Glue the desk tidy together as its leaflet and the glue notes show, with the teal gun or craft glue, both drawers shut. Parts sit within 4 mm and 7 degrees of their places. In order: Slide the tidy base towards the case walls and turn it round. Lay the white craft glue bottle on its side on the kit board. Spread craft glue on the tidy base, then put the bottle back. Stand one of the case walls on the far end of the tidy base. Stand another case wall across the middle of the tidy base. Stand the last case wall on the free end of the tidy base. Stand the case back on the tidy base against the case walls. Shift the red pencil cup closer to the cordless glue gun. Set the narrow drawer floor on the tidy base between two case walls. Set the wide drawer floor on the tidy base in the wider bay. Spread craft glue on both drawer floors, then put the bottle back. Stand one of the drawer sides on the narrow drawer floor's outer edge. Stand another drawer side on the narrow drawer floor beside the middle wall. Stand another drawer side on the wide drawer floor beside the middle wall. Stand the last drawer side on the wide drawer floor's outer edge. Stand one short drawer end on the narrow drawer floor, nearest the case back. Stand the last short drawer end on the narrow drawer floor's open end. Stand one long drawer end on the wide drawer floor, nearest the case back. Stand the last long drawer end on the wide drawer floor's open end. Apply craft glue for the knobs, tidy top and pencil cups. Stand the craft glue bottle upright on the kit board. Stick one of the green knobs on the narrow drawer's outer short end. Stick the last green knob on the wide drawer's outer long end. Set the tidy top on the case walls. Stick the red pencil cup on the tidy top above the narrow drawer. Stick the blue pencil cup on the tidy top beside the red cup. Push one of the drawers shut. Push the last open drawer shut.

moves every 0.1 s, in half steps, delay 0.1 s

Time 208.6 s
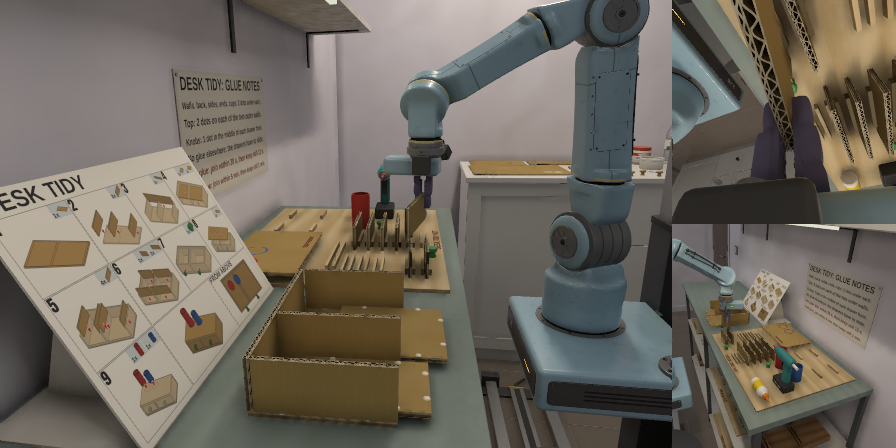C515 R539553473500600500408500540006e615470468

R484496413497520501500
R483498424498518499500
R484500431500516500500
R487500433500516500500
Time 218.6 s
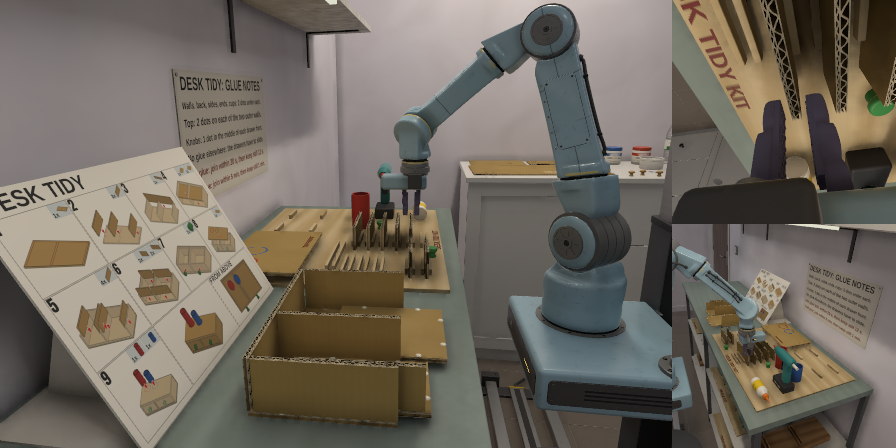C515 R544573530500600499401500516015e605474499

R493528501
R496514500
hold
R500500500
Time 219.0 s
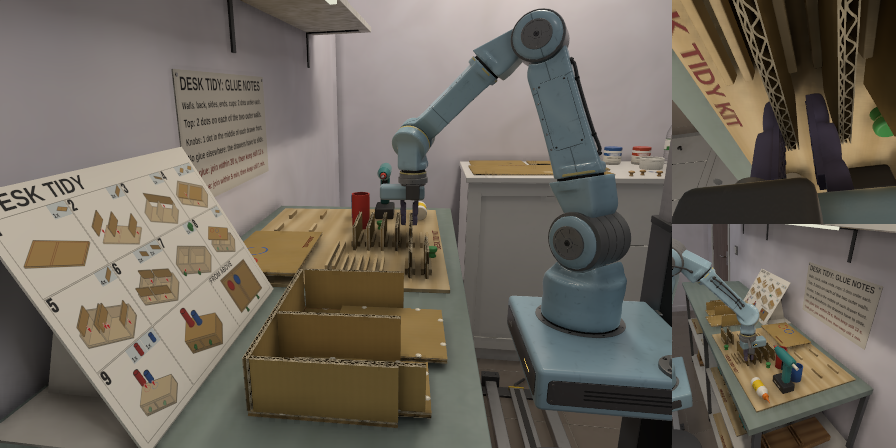C515 R543578530500600499401500516015e602476503

R500500500500500500485
R500500500
hold
hold
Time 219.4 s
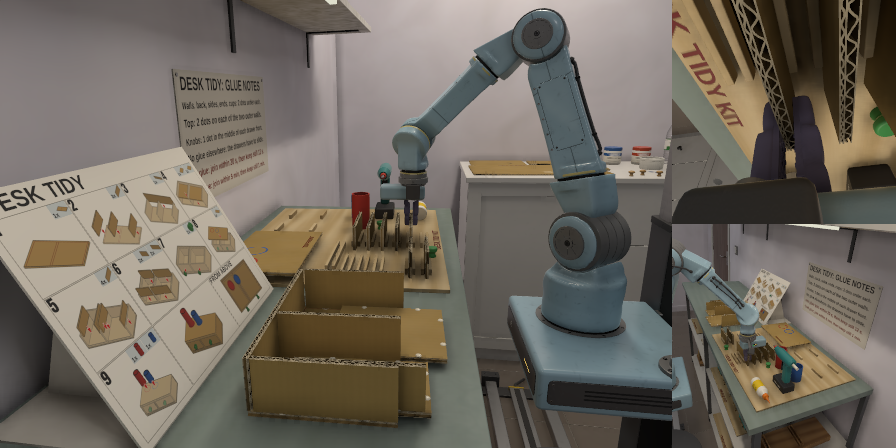C515 R543578530500600499401500516006e602476503

hold
hold
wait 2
R500480500
R500460500
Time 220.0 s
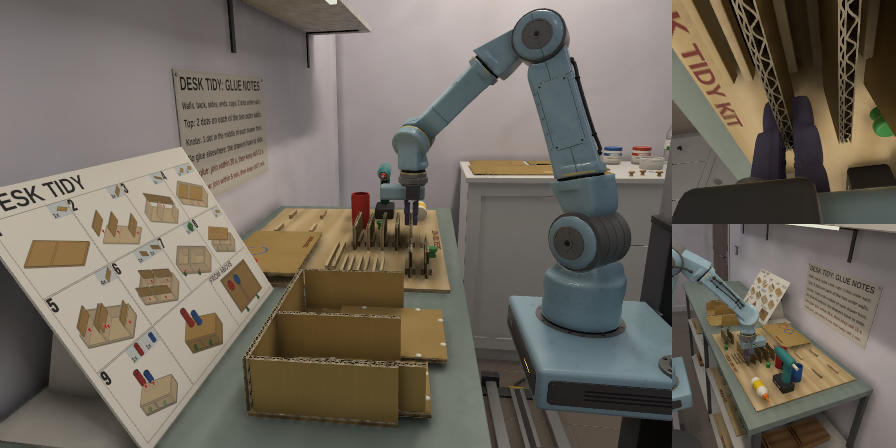C515 R543578530500600499401500516006e602476503

R500444500
R498442499
R492444485500504500500
R486454466500510500500
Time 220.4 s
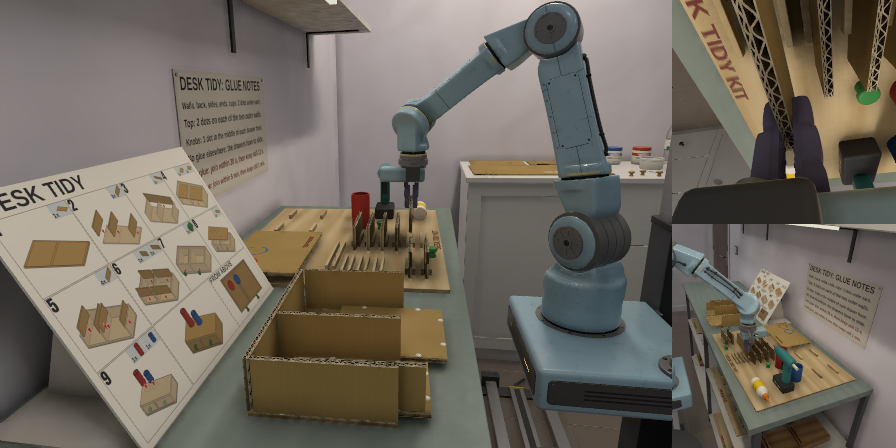C515 R542565530499600499401500517006e605473497

R476466442501518498500
R467472420498524499500
R463478407498526499500
R464482407500526500500
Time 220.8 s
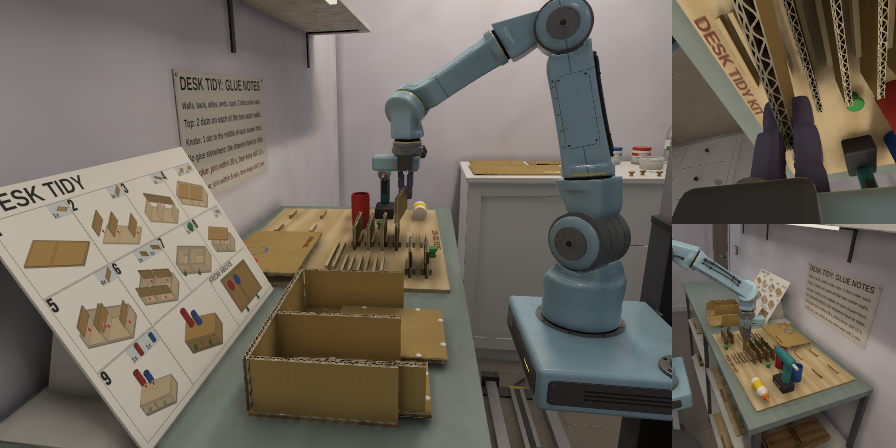C515 R536558515500600499405500531006e606472490

R465486406500528500500
R467490402500528500500
R469492403500528500500
R472494402500528500500
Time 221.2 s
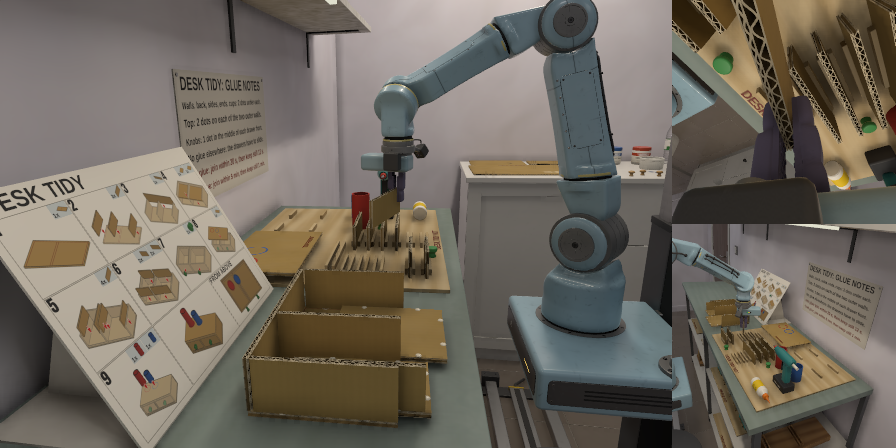C515 R529555494500600500413500550006e604472486

R474496401500530500500
R474496401500530500500
R475496400497530501500
R478498399497530501500
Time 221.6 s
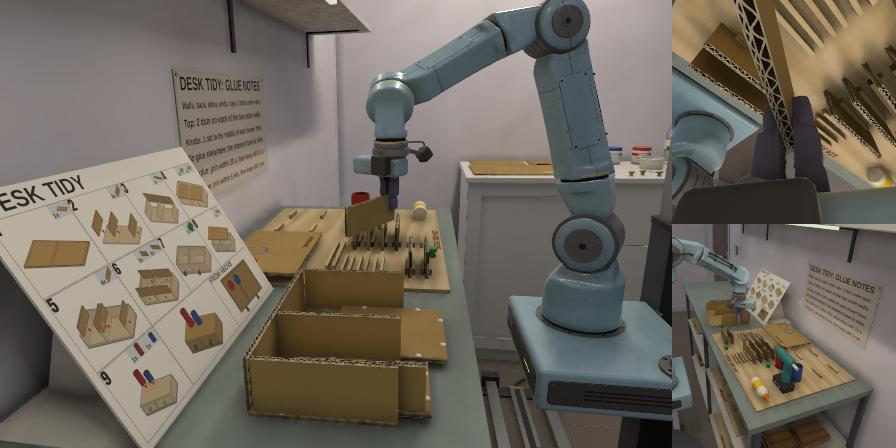C515 R523554472500600500427501568006e599473484

R481498401500530500500
R484500400500530500500
R486500396500532500500
R489502400500532500500
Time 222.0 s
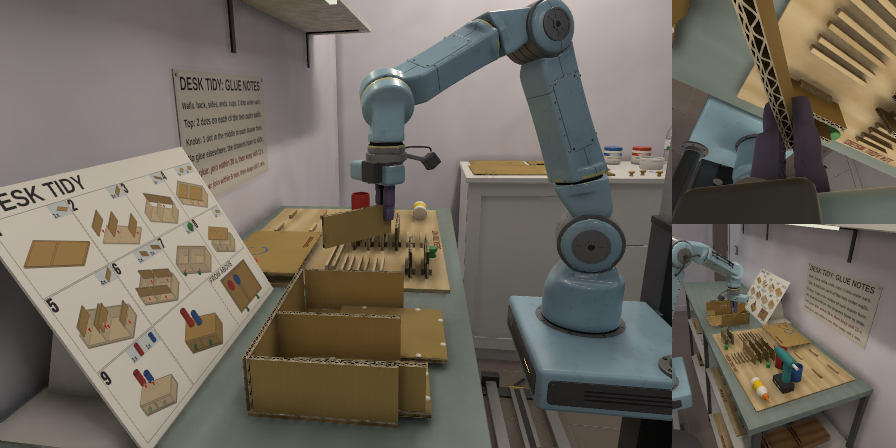C515 R518554450500600499444501583006e591475481

R491502399500532500500
R494502398500530500500
R498504400497530501500e457520466
R499504396497532501500
